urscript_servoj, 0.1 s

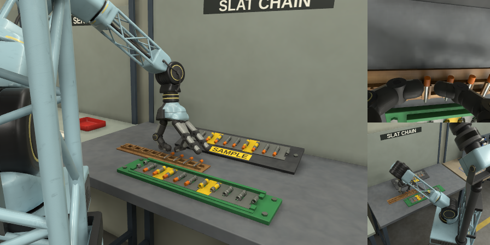R joints -4 50 -51 103 34 57 72, 563 -354 28, -23 -1 -97, -66 -73 16, 14, tips 0 -19 157, 30 125 157, 0 18 160, -30 122 159. Torso joints 504. Camera -375 -205 394, 95 -19 -26, -19 -98 2
servoj([-0.0687, 0.8792, -0.8845, 1.7971, 0.5976, 0.9888, 1.2578])
rq_move(232)
set_thumb([0.000, -0.019, 0.157])
set_index([0.030, 0.125, 0.157])
set_middle([0.000, 0.018, 0.160])
set_ring([-0.030, 0.122, 0.159])
set_torso([0.504])

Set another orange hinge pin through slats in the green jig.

servoj([-0.0630, 0.8922, -0.8740, 1.8045, 0.6095, 0.9618, 1.2523])
rq_move(231)
set_thumb([0.000, -0.019, 0.158])
set_index([0.030, 0.126, 0.157])
set_middle([0.000, 0.017, 0.160])
set_ring([-0.030, 0.126, 0.156])
